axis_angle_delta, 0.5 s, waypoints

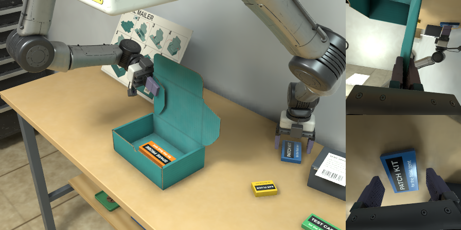R 469 -216 34, 0 -1 -100, 58 -81 0, 82. L 210 114 180, -2 -94 -34, 100 -2 0, 7. Base. Camera -448 -766 773, 53 66 -53, 77 -63 0

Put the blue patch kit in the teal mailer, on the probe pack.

right position: 0.0 0.1 -1.9; rotation: -0.26 -0.96 0.14 0.2; gripper: 4.9
left position: 0.0 0.0 -0.1; rotation: 0.94 0.07 0.33 0.2; gripper: 0.5
base: 0.0 0.0 0.0
